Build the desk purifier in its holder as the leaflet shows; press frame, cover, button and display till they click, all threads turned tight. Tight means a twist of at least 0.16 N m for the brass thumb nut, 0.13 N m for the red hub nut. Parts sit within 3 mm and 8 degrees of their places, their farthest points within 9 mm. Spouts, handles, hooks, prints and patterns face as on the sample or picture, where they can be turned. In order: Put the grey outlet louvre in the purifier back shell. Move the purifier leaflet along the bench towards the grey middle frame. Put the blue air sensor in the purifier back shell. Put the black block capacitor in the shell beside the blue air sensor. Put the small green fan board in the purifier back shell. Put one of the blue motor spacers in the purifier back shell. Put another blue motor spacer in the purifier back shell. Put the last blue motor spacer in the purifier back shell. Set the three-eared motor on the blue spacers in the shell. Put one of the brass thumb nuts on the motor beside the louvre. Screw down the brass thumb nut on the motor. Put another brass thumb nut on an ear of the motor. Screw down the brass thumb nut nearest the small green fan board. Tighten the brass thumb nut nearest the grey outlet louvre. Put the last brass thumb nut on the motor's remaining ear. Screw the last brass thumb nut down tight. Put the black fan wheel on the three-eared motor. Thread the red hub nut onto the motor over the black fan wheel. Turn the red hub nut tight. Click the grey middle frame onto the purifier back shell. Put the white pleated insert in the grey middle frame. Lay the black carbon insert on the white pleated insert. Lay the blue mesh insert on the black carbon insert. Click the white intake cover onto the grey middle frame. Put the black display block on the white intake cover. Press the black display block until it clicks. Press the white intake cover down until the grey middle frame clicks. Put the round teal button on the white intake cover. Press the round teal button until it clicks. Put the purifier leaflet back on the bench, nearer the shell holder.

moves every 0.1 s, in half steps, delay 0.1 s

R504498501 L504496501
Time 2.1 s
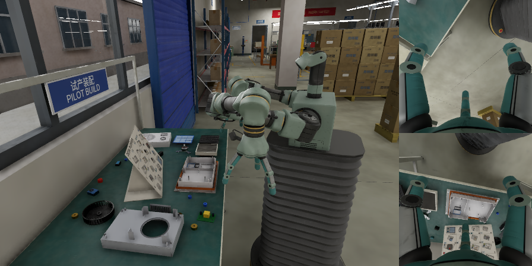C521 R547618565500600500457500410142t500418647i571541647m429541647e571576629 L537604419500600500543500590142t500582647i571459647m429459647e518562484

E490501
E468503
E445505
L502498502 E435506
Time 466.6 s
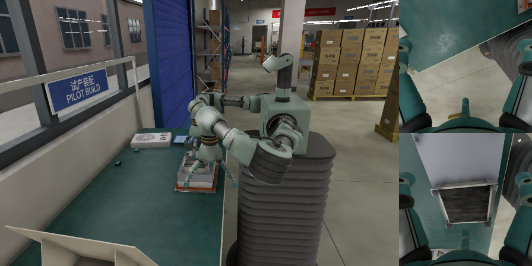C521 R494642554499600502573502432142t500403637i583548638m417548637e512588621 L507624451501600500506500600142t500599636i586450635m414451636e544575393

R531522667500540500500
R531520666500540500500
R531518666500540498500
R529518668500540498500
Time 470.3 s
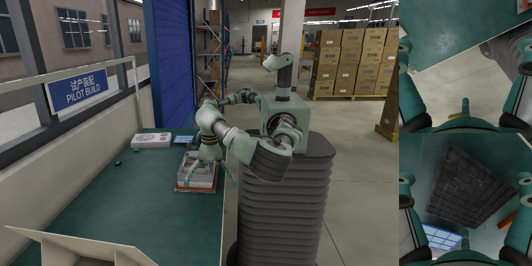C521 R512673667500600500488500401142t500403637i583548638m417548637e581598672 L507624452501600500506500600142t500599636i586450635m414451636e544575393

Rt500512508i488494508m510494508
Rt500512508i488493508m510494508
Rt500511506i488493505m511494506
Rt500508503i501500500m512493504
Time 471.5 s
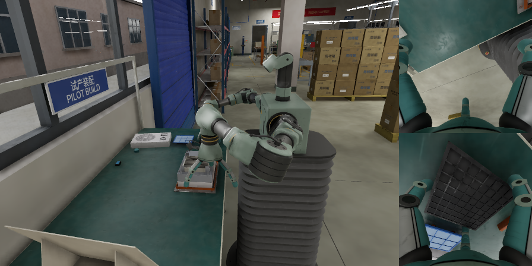C521 R512673667500600500488500401142t500428647i576543643m425543644e581598672 L507624452501600500506500600142t500599636i586450635m414451636e544575393

Ri488494505m512494505
hold
hold
R499480494
R498460484m512496504
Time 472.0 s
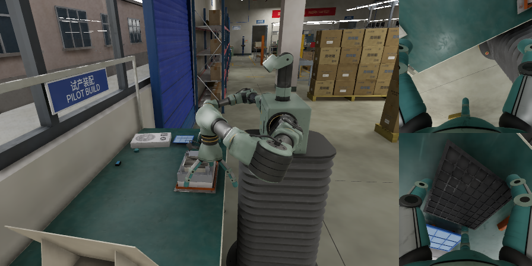C521 R512673667500600500488500401142t500428648i575541644m427540645e581598672 L507624452501600500506500600142t500599636i586450635m414451636e544575393

R493442457
R488432423e480482498
R484430389i488496505
R480428367
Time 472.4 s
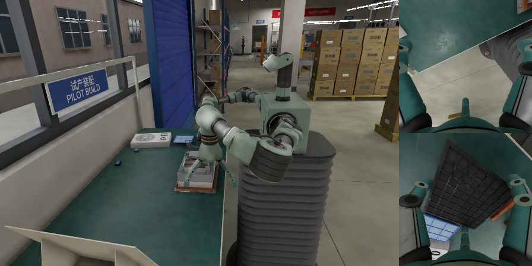C521 R511665659500600500488500401142t500428648i575541644m427540645e580597672 L507624452501600500506500600142t500599636i586450635m414451636e544575393

R478428356
R478428354
R478428354
R478428354
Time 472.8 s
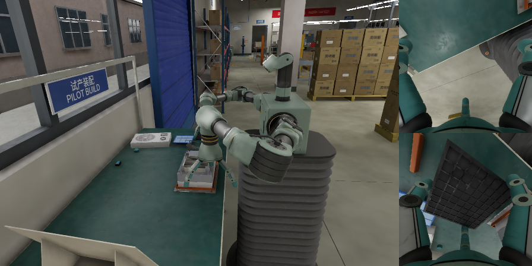C521 R507653636500600500488500401142t500428648i575541644m427540645e571595670 L507624452501600500506500600142t500599636i586450635m414451636e544575393

R478428352
R479432349e383476446
R477444348i488497504
R477458346
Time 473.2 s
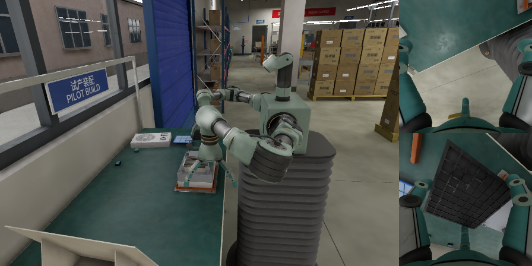C521 R503642612500600500488500401142t500428648i575541644m427540645e553592664 L507624452501600500506500600142t500599636i586450635m414451636e544575393

R476474342
R476486340m512497504
R476494338
R476496338
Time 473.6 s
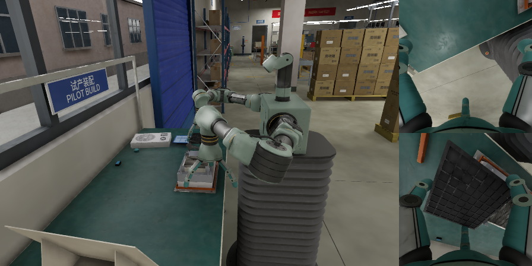C521 R498638586500600501488501401142t500428648i575542644m427540645e533590650 L507624452501600500506500600142t500599636i586450635m414451636e544575393

R476498338
R476498340
R477498348
R479500360
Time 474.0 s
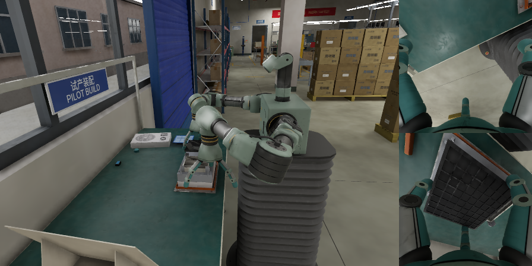C521 R494638560500600501488501401142t500428648i575542644m427541645e516591628 L507624451501600500506500600142t500599636i586450635m414451636e544575393

R485510397
R492522436
R499530474
R501530494
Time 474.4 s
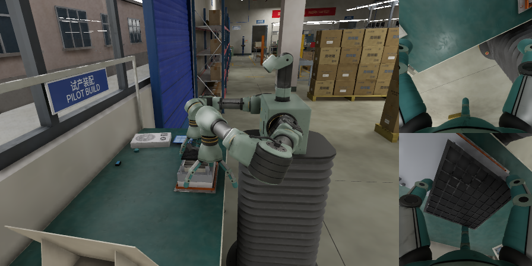C521 R491641543500600501488501401142t500428648i575542644m427541645e508592611 L507624451501600500506500600142t500599636i586450635m414451636e544575393

R502520502
hold
Ri488497504
hold
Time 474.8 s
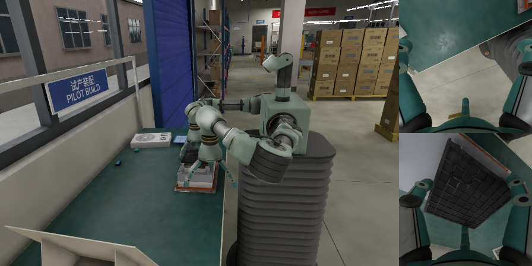C521 R491644542500600500488500401142t500428648i575542644m427541645e508595610 L507624452501600500506500600142t500599636i586450635m414451636e544575393

hold
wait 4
R502498504m512497504
hold
Rt500504502
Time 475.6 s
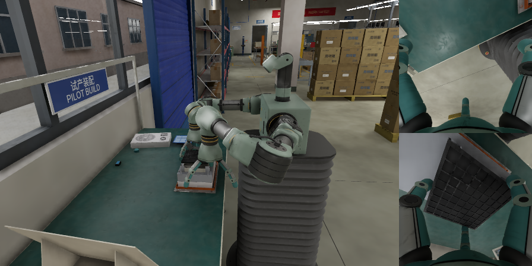C521 R491644542500600500488500401142t500428648i575542644m427541645e508595610 L507624451501600500506500600142t500599636i586450635m414451636e544575393

hold
hold
R502500502
R502504502500498500500
R500508500
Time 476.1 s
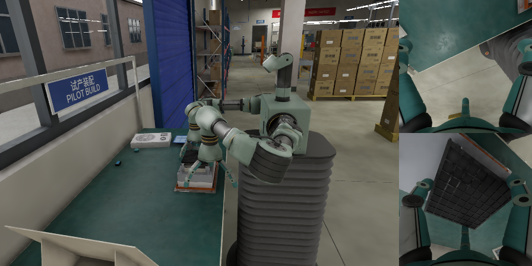C521 R491644542500600500488500401142t500428649i575542644m427541645e508595610 L507624451501600500506500600142t500599636i586450635m414451636e544575393

R500510500
R500512500498498500500
R502512502i487497504
R502514502
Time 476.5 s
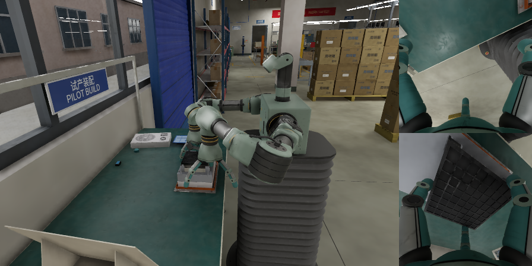C521 R491646542500600500489500401142t500428649i575542644m427541645e508597610 L507624451501600500506500600142t500599636i586450635m414451636e544575393

R504512501m513497504
R502512502t500504500
R502512502
R502512502
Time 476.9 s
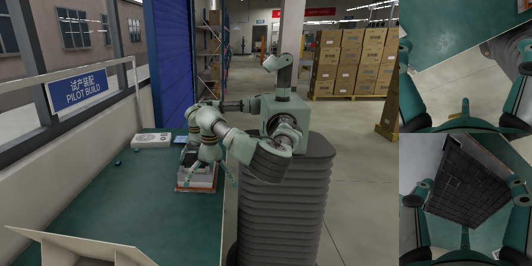C521 R491649542500600500490500401142t500428649i575542644m427541645e508599610 L507624451501600500506500600142t500599636i586450635m414451636e544575393

hold
hold
hold
Rt500503501m512496504
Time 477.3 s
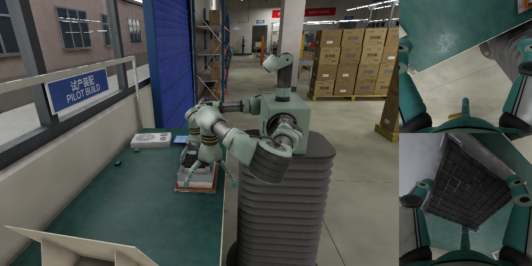C521 R491651542500600500490500401142t500428649i575542644m427541645e508600610 L507624451501600500506500600142t500599636i586450635m414451636e544575393

R502498502t500501500i494499502m506498502
Rt500499500i501500500m500501500
Rt500498500i501501499m499501499
Rt500497500i502501498m498502498
Rt500496500i503502498m497502498
Rt500485494i508506493m492505494
Rt500483492i508506494m492505494
Ri504503497m496503497
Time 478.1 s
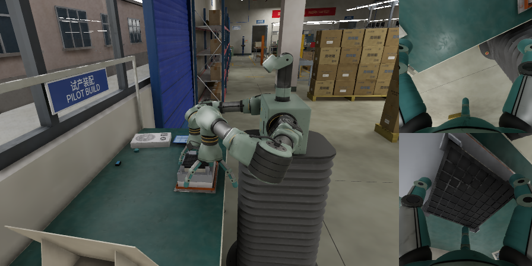C521 R491651542500600500490500401142t500421647i579545641m423544642e508600610 L507624451501600500506500600142t500599636i586450635m414451636e544575393

Rt500493496i500500501
Rt500497498i498499502
hold
Rt500499499
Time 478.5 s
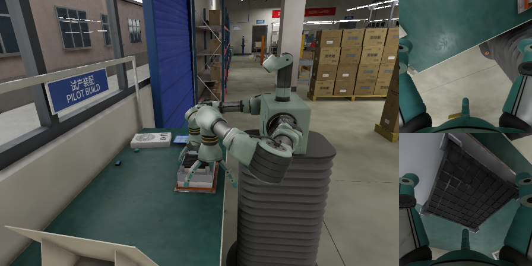C521 R491651542500600500490500401142t500407640i583548638m418547639e508600610 L507624451501600500506500600142t500599636i586450635m414451636e544575393

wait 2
R502494502 Li499501501m503501502
R502480504 Lt500492506i491505507m510506507
R501462512i498499501 Lt500489508i489507509m512507509
R499456538500496500500t500504502i493496504m505497503 Lt500489508i489506508m511506508
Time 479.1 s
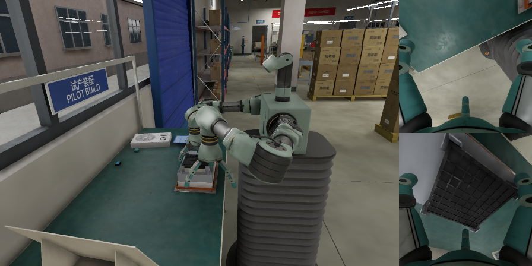C521 R491649542500600500490500401142t500406639i582547639m418547639e508600610 L507624451501600500506500600142t500595639i582453639m419454640e544575393

R495460573500492500500t500499500i499499501m501500500 Lt500490506i489506506m510506505
R490476612500488500500t500503501i496497502m504498502 Lt500491504i489506504m511506503
R485486641500484500500t500499500i502501499m499501500 Lt500492502i491506502m510506501
R483494657500482500500 Lt500493500i489506500m511506500
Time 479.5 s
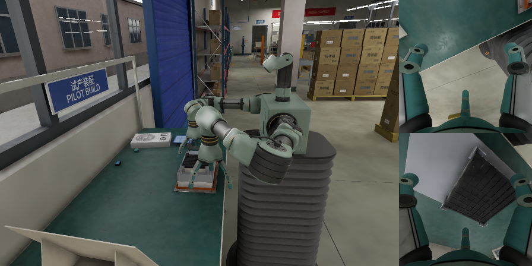C521 R490644551500600500493500400142t500407640i579545641m421546640e511595618 L507624451501600500506500600142t500583646i570459646m431460646e544575393

R484496661500482500500t500499500m498501499 Lt500494500i490506500m510506500
R484498661502482500500 Lt500494500i490506500m510506500
R484498661502482500500 Lt500490500i489506500m510506500
R484500661502482500500 Lt500490500i490506500m510506500
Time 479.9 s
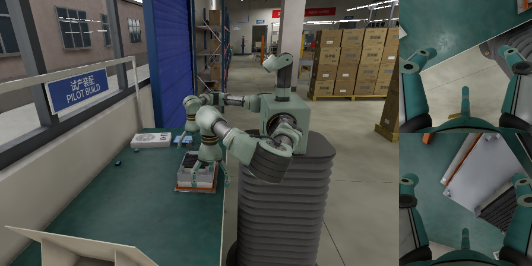C521 R486644580500600500504500400142t500407640i580546640m420547640e522592638 L507624452501600500506500600117t500573647i556468647m446469647e544575393

R484502663500482502500 Lt500491500i490506500m510506500
R484508663500484502500 Lt500492500i491505500m504502500
R484516661500482502500 Lt500491500i496503500m504502500
R483524659502482500500 Lt500491500i496502500m503502500
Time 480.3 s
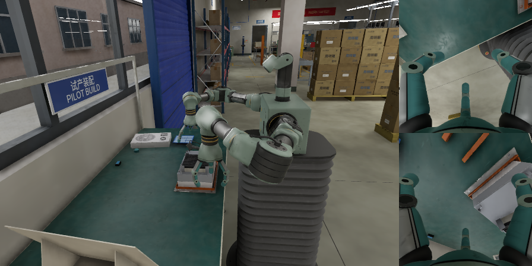C521 R483645607500600499514500401142t500407640i580546640m419547640e535589652 L507624451501600500506500600093t500560647i544474647m455474647e544575393

R483530657502482500500 Lt500490500
R483532657502482500500 Lt500499500i495503500m504502500
R483534657500482500500 Lt500491499i484509497m516509497
R483534657500482502500 Lt500496500i501500500m501500500
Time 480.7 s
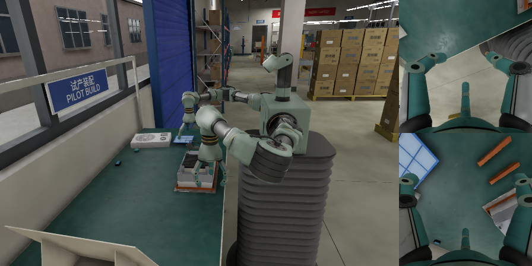C521 R480650632500600500524500403142t500407640i580546640m419547640e545590659 L507624452501600500506500600081t500552647i540477647m459476647e544575393

R485534657500482502500 Lt500488499i492505499m509505499
R485534653502482502500 Lt500501500i508495501m492496501
R486532645502482502500
R489536610502486500500
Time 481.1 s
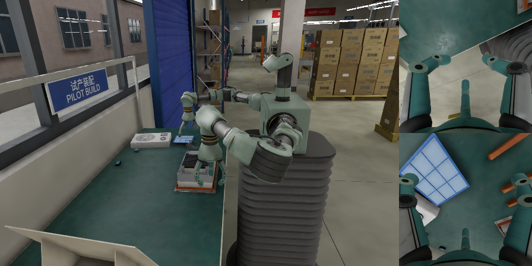C521 R477656658500600499534499406142t500407640i580546640m419547640e548591661 L507624452501600500506500600070t500545646i536479646m463479646e544575393

R495540573 Lm497498500
R498540534
R500536514502498502500
R500524502
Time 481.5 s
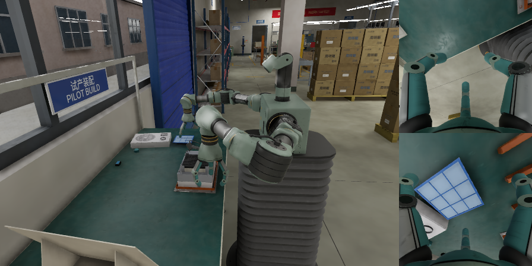C521 R476662670501600499538499408142t500407640i580546640m419547640e545594659 L507624452501600500506500600080t500548646i541476646m459476646e544575393

hold
hold
hold
hold
hold
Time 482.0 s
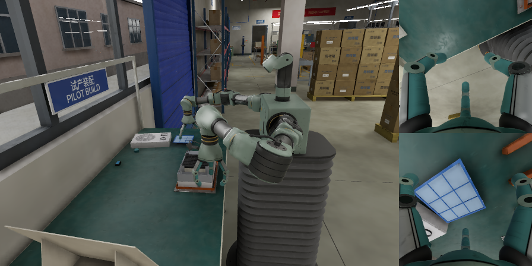C521 R475665671500600500539500408142t500407640i580546640m419547640e545596659 L507624452501600500506500600080t500548646i541476646m459476646e544575393

hold
R504496498 L502498502
R503496496
hold
L502498500
hold
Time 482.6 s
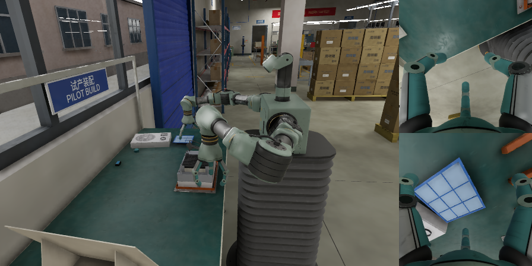C521 R475665670500600500539500408142t500407640i580546640m419547640e545596659 L507624452501600500506500600080t500548646i541476646m459476646e543575393

hold
R504516501
R504534501
R504552501
R502552500
R504538498
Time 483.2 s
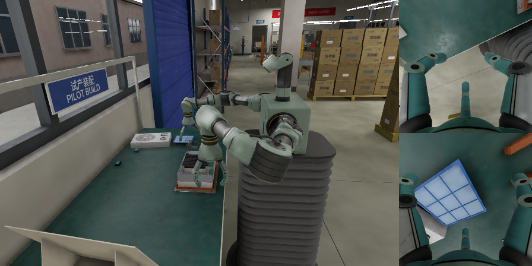C521 R476669670500600500539500408142t500407640i580546640m419547640e545599658 L507624452501600500506500600080t500548646i541476646m459476646e543575393

hold
hold
Rt500505504i496498503m503498503
R502496500t500506504i491495506m510494507
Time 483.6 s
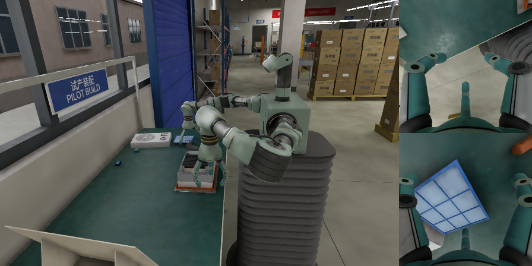C521 R476675670500600500539500408142t500407640i580546640m419547640e544601658 L507624452501600500506500600080t500548646i541476646m459476646e543575393

Rt500506503i495497503
Rt500505502i495497503m505497503
Rt500500499i499500500
Rm500499500
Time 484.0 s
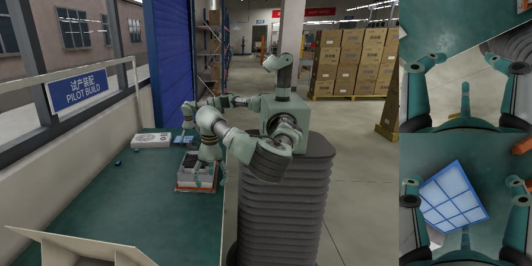C521 R476674670500600500539500408142t500413644i574542645m427543645e544601658 L507624452501600500506500600080t500548646i541476646m459476646e543575393

hold
Rt500501500
Rt500503502i499499501m501498501
hold
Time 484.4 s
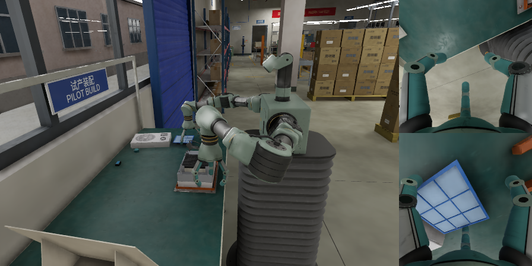C521 R476674670500600500539500408142t500412642i573543645m426543645e544601658 L507624452501600500506500600080t500548646i541476646m459476646e543575393

hold
Rm502498501
hold
R504486498
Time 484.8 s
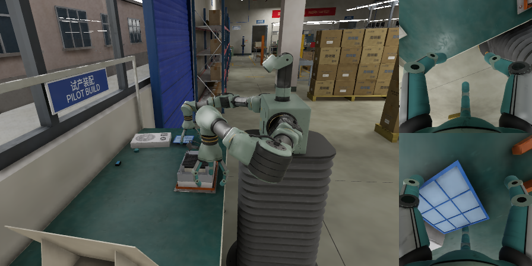C521 R476674670500600500539500408142t500413644i572542646m426543645e544601658 L507624452501600500506500600080t500548646i541476646m459476646e543575393

R505468491
R508448469
R514436436
R522430399
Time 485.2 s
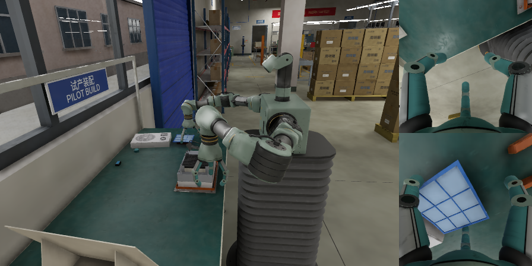C521 R476671669500600500539500408142t500413644i572542646m426543645e545599659 L507624452501600500506500600080t500548646i541476646m459476646e543575393

R528428372
R532426355
R534426349
R532426347
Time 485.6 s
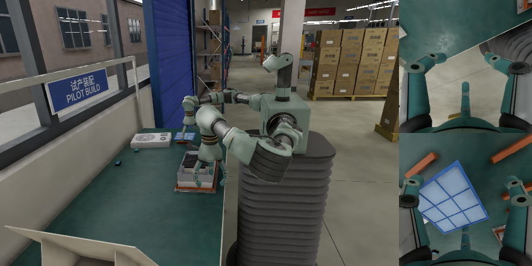C521 R480660651500600501539501408142t500413644i572542646m426543645e549594662 L507624452501600500506500600080t500548646i541476646m459476646e543575393

R532426347
R534428347
R534428347
R535436343
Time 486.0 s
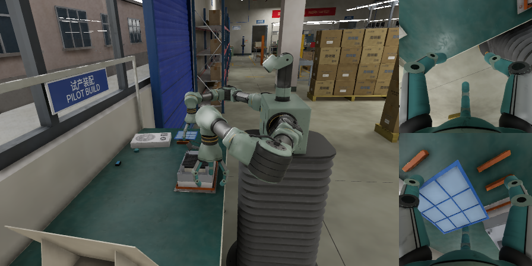C521 R484648626499600501539501408142t500413644i572542646m426543645e547589660 L507624452501600500506500600080t500548646i541476646m459476646e543575393

R535448341
R534466337
R534480337
R536492334
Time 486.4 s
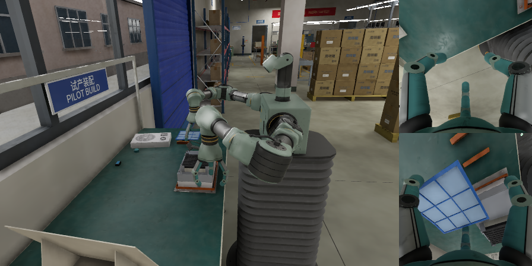C521 R490639600499600501539501408142t500413644i572542646m426543645e536586652 L507624452501600500506500600080t500548646i541476646m459476646e543575393

R536496334
R538498334
R536498334
R536498336
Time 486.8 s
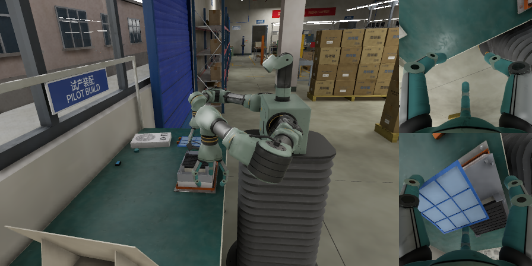C521 R495638573500600501539501408142t500413644i572542646m426543645e522587637 L507624452501600500506500600080t500548646i541476646m459476646e543575393

R535498341
R530506367
R521518407
R514528450
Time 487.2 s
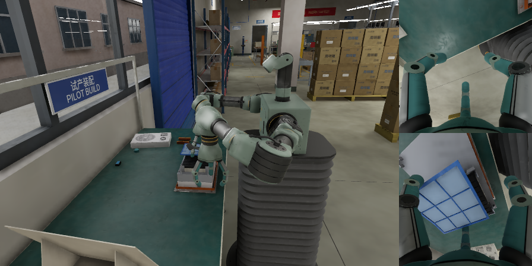C521 R500639546500600501539501408142t500413644i572542646m426543645e509589615 L507624451501600500506500600080t500548646i541476646m459476646e543575393

R506532481
R504526498
hold
R502504502
